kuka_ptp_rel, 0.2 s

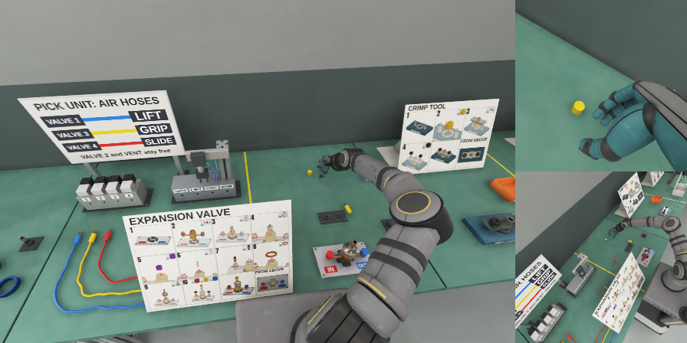R joints 56 70 54 72 -53 27 16, 626 -177 62, 3 23 -97, 98 -21 -2, 29, tips 13 18 104, 18 60 105, 3 60 105. Torso joints 585. Base. Camera 20 149 738, 69 -7 -72, -11 -99 0

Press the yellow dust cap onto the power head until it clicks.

PTP_REL {A1 -5.47, A2 3.84, A3 -2.16, A4 -8.08, A5 0.21, A6 0.96, A7 1.20}
GRIP(29.7)
SET_middle({middle_x -0.3, middle_y 1.0, middle_z -0.4})
